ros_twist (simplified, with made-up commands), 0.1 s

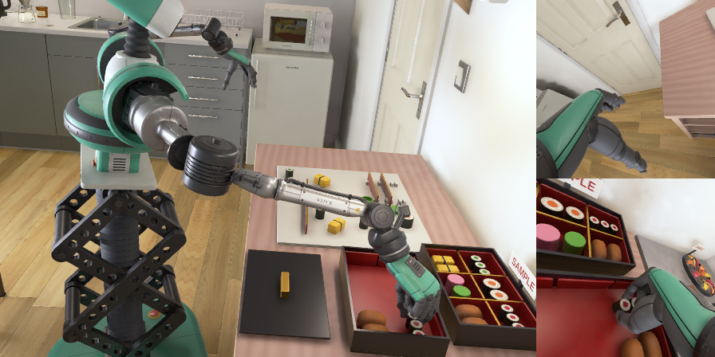R 494 -717 36, 1 0 -100, 58 -82 1, 9, tips 14 31 124, 16 65 125, 6 44 68, -10 42 61, -21 40 55. L 423 338 211, 0 0 -100, -98 -18 0, 96, tips 15 12 123, 21 -106 124, 4 -106 125, -13 -107 122, -28 -104 102. Base. Camera -73 -1354 689, 32 85 -43, 95 -32 7

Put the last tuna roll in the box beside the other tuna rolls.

right_twist: {linear: {x: 0.000, y: 0.000, z: 0.000}, angular: {x: 0.00, y: 0.00, z: 0.00}}
right_gripper: {position: 0.000}
right_thumb: {thumb_x: 0.000, thumb_y: 0.000, thumb_z: 0.000}
right_index: {index_x: 0.000, index_y: 0.000, index_z: 0.000}
right_middle: {middle_x: 0.000, middle_y: 0.000, middle_z: 0.000}
right_ring: {ring_x: 0.000, ring_y: 0.000, ring_z: 0.000}
right_little: {little_x: 0.000, little_y: 0.000, little_z: 0.000}
left_twist: {linear: {x: 0.000, y: 0.000, z: 0.000}, angular: {x: 0.00, y: 0.00, z: 0.00}}
left_gripper: {position: 0.096}
left_thumb: {thumb_x: 0.000, thumb_y: 0.000, thumb_z: 0.000}
left_index: {index_x: 0.000, index_y: 0.000, index_z: 0.000}
left_middle: {middle_x: 0.000, middle_y: 0.000, middle_z: 0.000}
left_ring: {ring_x: 0.000, ring_y: 0.000, ring_z: 0.000}
left_little: {little_x: 0.000, little_y: 0.000, little_z: 0.000}
cmd_vel: {linear: {x: 0.000, y: 0.000}, angular: {z: 0.00}}
